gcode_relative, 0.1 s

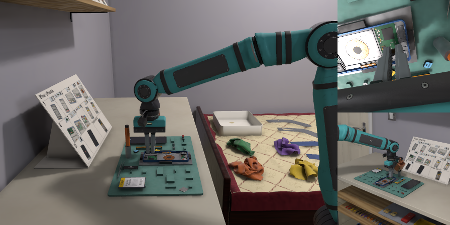R 689 -142 845, 1 0 -100, 100 9 1, 7. Base. Camera 538 821 1274, 8 -95 -29, -100 -8 -1

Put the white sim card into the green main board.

G91 G1 X-0.3 Y0.4 Z-5.2 A0.0 B0.0 C0.0 S5.3
